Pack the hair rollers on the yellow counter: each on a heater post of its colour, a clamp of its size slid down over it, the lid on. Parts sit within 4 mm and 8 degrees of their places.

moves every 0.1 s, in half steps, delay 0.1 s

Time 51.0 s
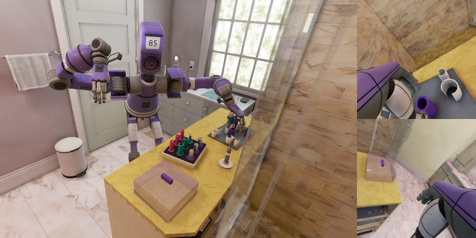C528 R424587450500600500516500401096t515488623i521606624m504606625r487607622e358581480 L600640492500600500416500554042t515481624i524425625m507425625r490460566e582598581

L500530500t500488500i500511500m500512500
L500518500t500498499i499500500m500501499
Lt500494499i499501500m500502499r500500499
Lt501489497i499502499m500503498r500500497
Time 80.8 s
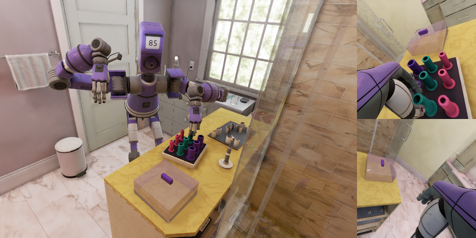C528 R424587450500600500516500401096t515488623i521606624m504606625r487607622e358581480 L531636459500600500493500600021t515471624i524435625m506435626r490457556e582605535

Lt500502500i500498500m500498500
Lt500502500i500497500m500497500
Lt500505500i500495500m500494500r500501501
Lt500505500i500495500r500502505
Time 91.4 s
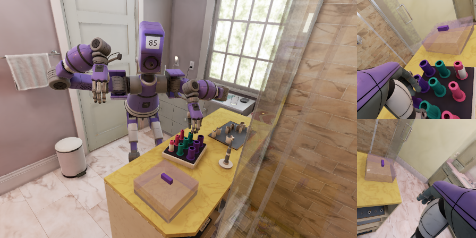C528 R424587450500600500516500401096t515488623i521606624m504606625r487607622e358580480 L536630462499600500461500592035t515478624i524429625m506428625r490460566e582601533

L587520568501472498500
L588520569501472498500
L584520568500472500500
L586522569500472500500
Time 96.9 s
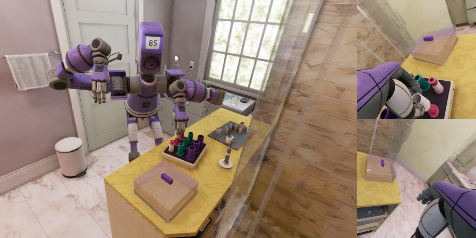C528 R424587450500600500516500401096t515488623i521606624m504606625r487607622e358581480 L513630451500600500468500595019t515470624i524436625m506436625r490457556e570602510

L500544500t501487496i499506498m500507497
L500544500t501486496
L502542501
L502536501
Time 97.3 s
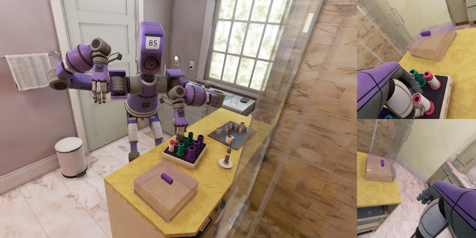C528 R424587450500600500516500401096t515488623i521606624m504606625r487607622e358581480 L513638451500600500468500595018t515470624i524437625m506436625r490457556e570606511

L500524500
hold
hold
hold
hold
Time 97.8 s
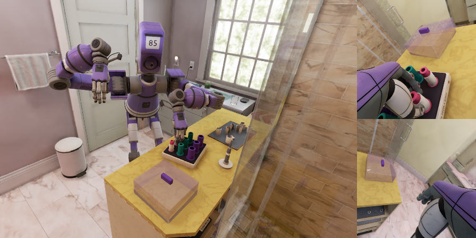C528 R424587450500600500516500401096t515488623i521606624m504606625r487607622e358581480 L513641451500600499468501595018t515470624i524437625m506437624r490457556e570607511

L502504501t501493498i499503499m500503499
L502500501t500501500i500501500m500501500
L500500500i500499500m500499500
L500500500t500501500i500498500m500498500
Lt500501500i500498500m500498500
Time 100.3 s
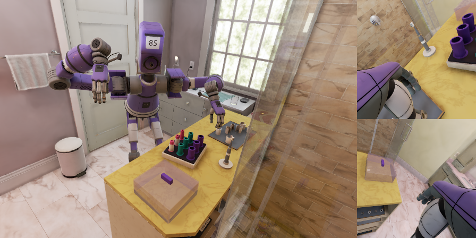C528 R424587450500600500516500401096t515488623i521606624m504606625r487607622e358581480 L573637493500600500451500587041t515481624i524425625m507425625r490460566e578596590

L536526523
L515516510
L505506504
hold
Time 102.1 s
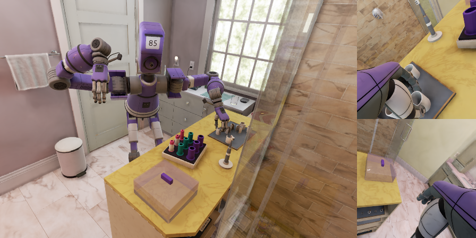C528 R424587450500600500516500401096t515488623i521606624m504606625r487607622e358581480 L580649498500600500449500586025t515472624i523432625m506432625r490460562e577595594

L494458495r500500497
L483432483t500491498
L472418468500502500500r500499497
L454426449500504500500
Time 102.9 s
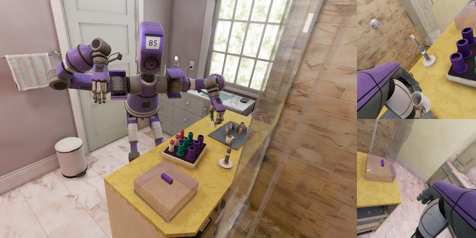C528 R424587450500600500516500401096t515488623i521606624m504606625r487607622e358581480 L562627479500600500454500589026t515473624i523432625m506432625r490458556e585600565

L422490419500506500500t500490497r500499499e500504370
L421490418500508500500t500491498e488502370
L419492416500508500500e479500375
L419492416498508499500
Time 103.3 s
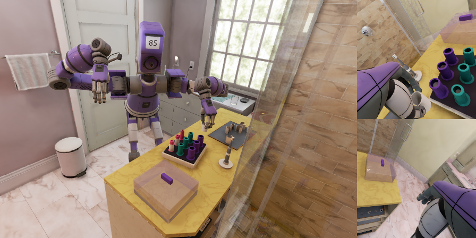C528 R424587450500600500516500401096t515488623i521606624m504606625r487607622e358580480 L546625462500600501459499591026t515473624i524432625m506432625r490457556e583601538

L421490418498508499500
L421492418500508500500
L422492419499506502500t500490497
L425496422497506500500
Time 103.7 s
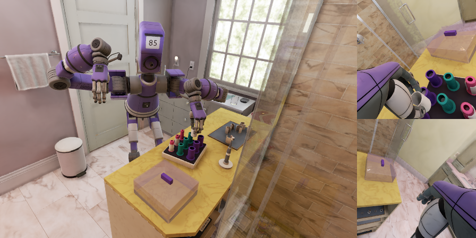C528 R424587450500600500516500401096t515488623i521606624m504606625r487607622e358580480 L529623444500600501464499593026t515473624i524433625m506432625r490457556e573600515

L433500428497506500500t500489497i499504499e445494426
L448506444500506500500t500488497i499505499m500507498e457494446
L465508464t500486496i499506498m500508497e472500468
L483506483497502500500t500489498i499505499m500507498e488502487
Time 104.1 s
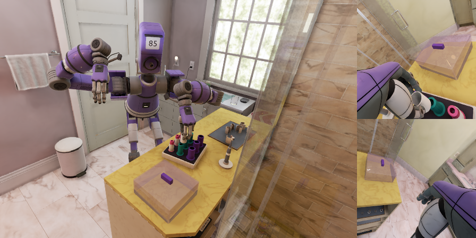C528 R424587450500600500516500401096t515488623i521606624m504606625r487607622e358581480 L518624432500600501467499594025t514472624i523433625m506432625r490457556e564599503

Lt500491498i500503499m500506498e497502497
hold
Lm500505498
hold
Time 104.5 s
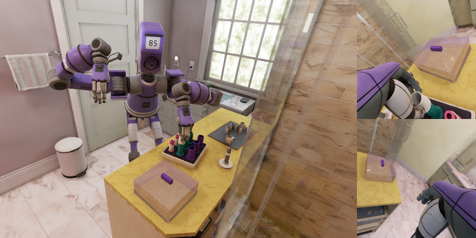C528 R424587450500600500516500401096t515488623i521606624m504606625r487607622e358581480 L517624432500600500467500594026t514473624i524433625m506432625r490457556e564599503

hold
L499504502
L497510503
L500516503
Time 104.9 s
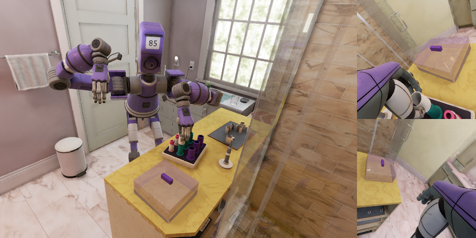C528 R424587450500600500516500401096t515488623i521606624m504606625r487607622e358581480 L517625432500600500467500595026t514473624i524433625m506432625r490457556e564600503

L502520501
L500526500
L499530502
L500538500t502490497i499504499m500506498
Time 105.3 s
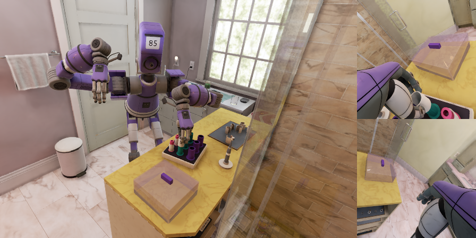C528 R424587450500600500516500401096t515488623i521606624m504606625r487607622e358581480 L517630432500600499467501595026t514473624i524433625m506432625r490457556e564602504

L500544500t502488497m500507498
L500548500t502487497i499505499
L500546500t501489498m500506499
L502544501t500496500i500501500m500502500e503514505
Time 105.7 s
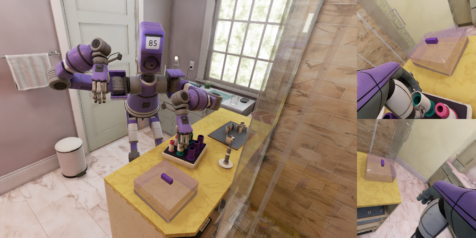C528 R424587450500600500516500401096t515488623i521606624m504606625r487607622e358581480 L517637432500600499467501594025t515472624i524433625m506432625r490457556e565607504

L502538501t500501500i500499500m500499500
L502526501t500501500i500499500m500499500
Lt500502500i500498500m500498500
Lt500502500i500498500m500498500
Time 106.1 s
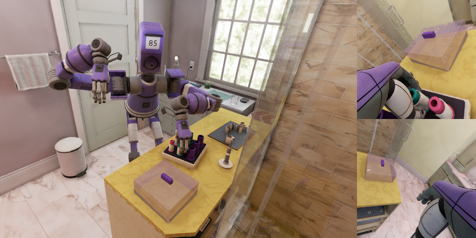C528 R424587450500600500516500401096t515488623i521606624m504606625r487607622e358581480 L517642432500600500467500595029t515475624i524431625m506431625r490457556e565608505

L500500500t500504500i500496500m500496500
Lt500504500m500496500r500501502
Lt500504500r500501505
L500498500t500503500i500498500r500501506
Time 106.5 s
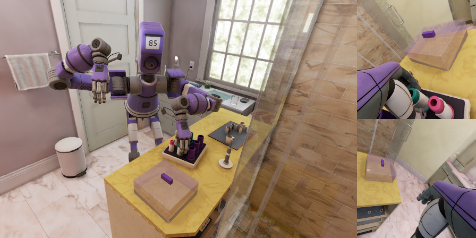C528 R424587450500600500516500401096t515488623i521606624m504606625r487607622e358581480 L517643432500600500467500594037t515479624i524427625m506426625r490458558e565608505

L500482500m500499500r500501505
L500462500r500501505
L503434500r500501504
L509412505500498500500t500502500i500498500m500498500
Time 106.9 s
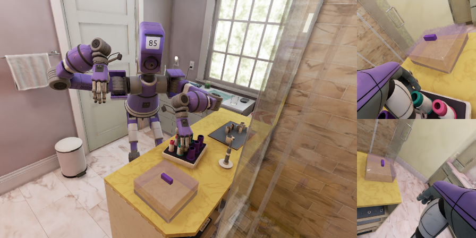C528 R424587450500600500516500401096t515488623i521606624m504606625r487607622e358581480 L517635432500600500467500594040t515480624i524426625m506425625r490459565e565605504

L537432522500488500500t500504500i500496500m500496500
L572474542502476501500e539484547
L597506556502468501500e551498566
L602516560501468498500e550504573
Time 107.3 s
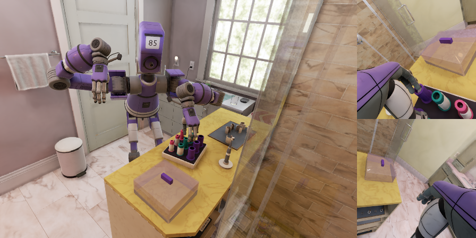C528 R424587450500600500516500401096t515488623i521606624m504606625r487607622e358580480 L530627440499600499454500589048t515484624i524422625m506422625r490460566e571601512

L598520558501468498500e545510573
L597516556500468500500e541504578
L600518558500468500500
L600518558501468498500
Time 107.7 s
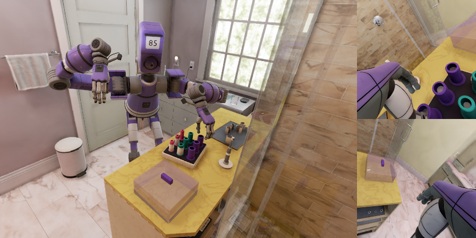C528 R424587450500600500516500401096t515488623i521606624m504606625r487607622e358581480 L551631452500600499435500576048t515484624i524422625m506422625r490460566e580602529

L598518558503468500500
L597516556502470501500
L600516558500468500500
L599518557501468498500
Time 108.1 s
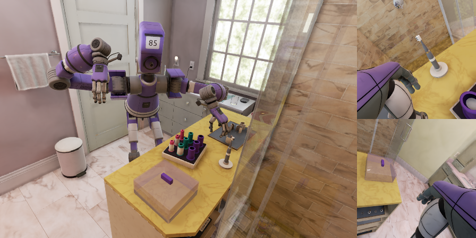C528 R424587450500600500516500401096t515488623i521606624m504606625r487607622e358581480 L569634462499600500421499562048t515484624i524422625m506422625r490460566e584603541

L595522556501470498500
L589526551500472500500
L566526539500478500500
L540526524500486500500
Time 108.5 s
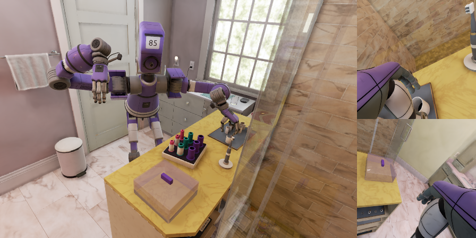C528 R424587450500600500516500401096t515488623i521606624m504606625r487607622e358581480 L589639474499600500409499542048t515484624i524422625m506422625r490460566e586603558

L519518511
L509508505501498498500
hold
hold
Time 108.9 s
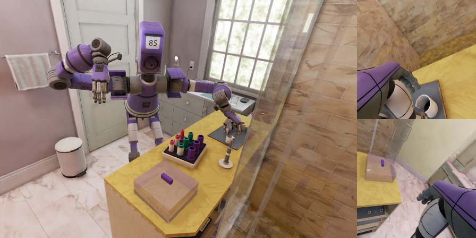C528 R424587450500600500516500401096t515488623i521606624m504606625r487607622e358581480 L592642476500600500408500539048t515484624i524422625m506422625r490460566e586604559

L498500499
hold
hold
L498500499
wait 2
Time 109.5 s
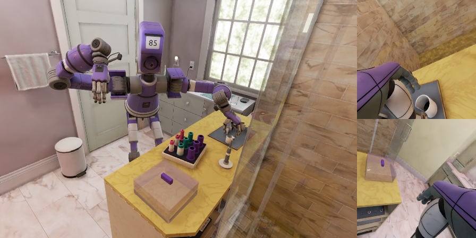C528 R424587450500600500516500401096t515488623i521606624m504606625r487607622e358581480 L592642476500600500408500539048t515484624i524422625m506422625r490460566e586604559

hold
L502514501
L503528500t500496500i500502500m500503500
L503536500t500491500i500508500m500508500
L500532500t500489500i500511500m500512500
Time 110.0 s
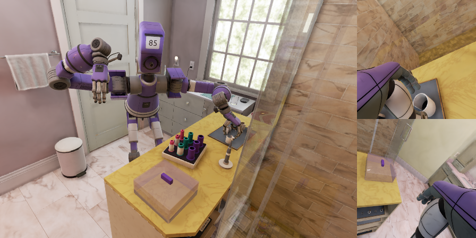C528 R424587450500600500516500401096t515488623i521606624m504606625r487607622e358581480 L592646476500600500408500540041t515480624i524425625m506425625r490460566e586605559

L500520500t500498500i500500501m500501500
Lt501494499i499500500m500501499r500500499
L502506501500500500500t502487497i499503499m500503498r500500497
L500502500t501486497i499506499m500506498
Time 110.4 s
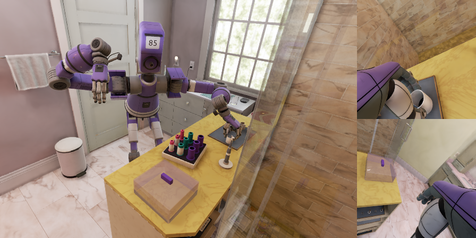C528 R424587450500600500516500401096t515488623i521606624m504606625r487607622e358581480 L592649476500600500408500539034t515476624i523428625m506428625r490460564e586605560

Lt501486497i500507499m500508498r500500497
L500498500r500500497
L498482499
L494462498500502500500m499508498r500500497e501486496
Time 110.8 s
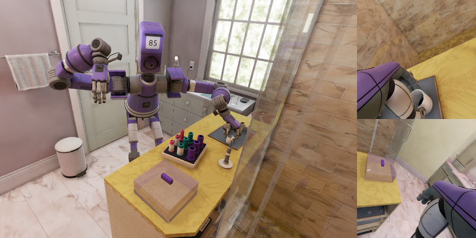C528 R424587450500600500516500401096t515488623i521606624m504606625r487607622e358581480 L592648476500600500408500539032t515475624i524428625m507428625r490459561e586605560

L479438490500506500500
L465426483500510500500r500499497
L444426473500514500500
L428432467500518500500
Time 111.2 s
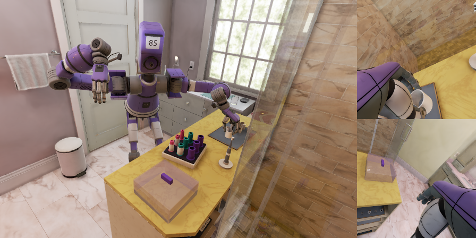C528 R424587450500600500516500401096t515488623i521606624m504606625r487607622e358581480 L585634472500600500411500545032t515475624i524428625m506428625r490459557e586602554

L419444462500520500500r500499499
L415454458500522500500
L412462452500524500500e485484423
L413470448502526501500
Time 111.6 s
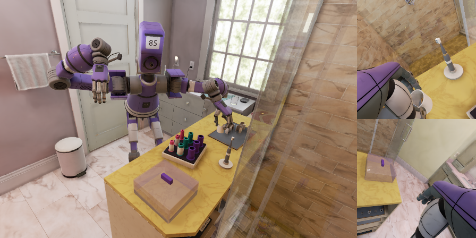C528 R424587450500600500516500401096t515488623i521606624m504606625r487607622e358581480 L568624464500600500419500559032t515475624i524428625m506428625r490458556e584600540

L412476439500526500500
L419484435500526500500
L423490427500526500500
L428496424499526502500e464492429
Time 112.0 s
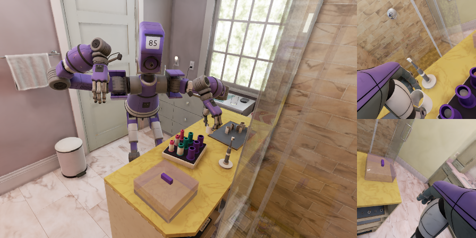C528 R424587450500600500516500401096t515488623i521606624m504606625r487607622e358581480 L550619450500600500432500573032t515475624i524428625m506428625r490458556e578599523

L431504418499526502500e461494432
L435510417499526502500e457498433
L439514421500524500500
L447516430498520499500
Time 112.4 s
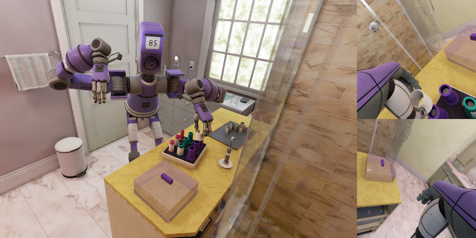C528 R424587450500600500516500401096t515488623i521606624m504606625r487607622e358581480 L536621433500600501446499584032t515475624i524428625m506428625r490458556e569598509

L461518447497516500500
L476518466499510502500
L492512485t500486497i499507499r500499499
L498506496
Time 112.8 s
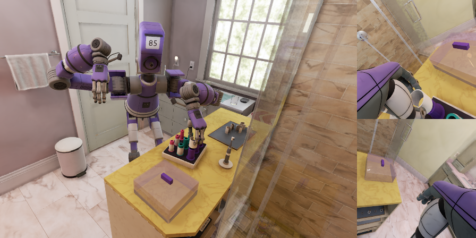C528 R424587450500600500516500401096t515488623i521606624m504606625r487607622e358581480 L530624425500600501453499588032t515475624i524429625m506428625r490457556e564599503

hold
L500500500
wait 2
L499504502
L496510502
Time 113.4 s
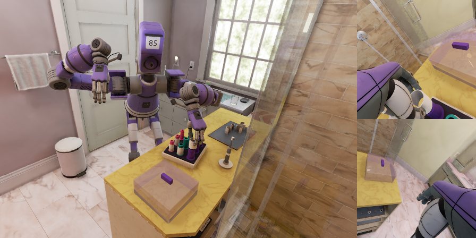C528 R424587450500600500516500401096t515488623i521606624m504606625r487607622e358581480 L530624425500600500453500588032t514476624i524429625m506428625r490457555e564600503

L497516500
L500520500
L500526500
L500532500
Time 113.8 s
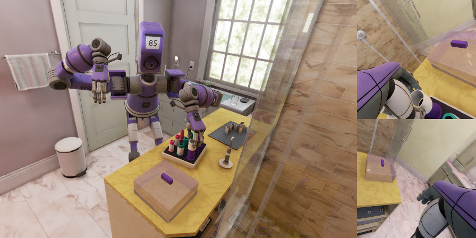C528 R424587450500600500516500401096t515488623i521606624m504606625r487607622e358581480 L530628425500600500453500588032t514476624i524429625m506429625r490457555e564602504

L500536500
L500542500e506514508
L500542500
L502542501t501489498i499505499m500505499
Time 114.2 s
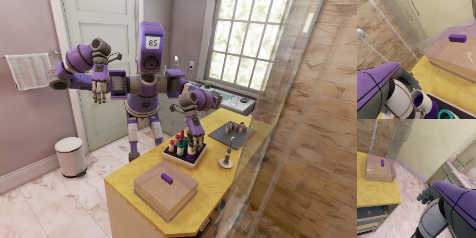C528 R424587450500600500516500401096t515488623i521606624m504606625r487607622e358580480 L530635425500600500453500588032t514475624i524429625m506429625r490457555e565605504

L502540501t500496500i500502500m500502500
L502536501500500500500t500501500i500499500m500499500
L500522500t500501500i500498500m500499500
Lt500501500i500498500m500498500
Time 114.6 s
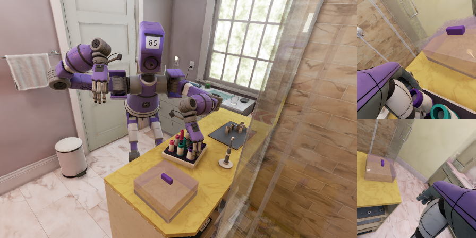C528 R424587450500600500516500401096t515488623i521606624m504606625r487607622e358581480 L530642425500600500453500588035t514477624i524428626m506427625r490457555e565608505

Lt500502500i500498500m500498500
Lt500507500i500495500m500494500r500501502
Lt501506500m500495500r500501505
Lm500498500r500501505
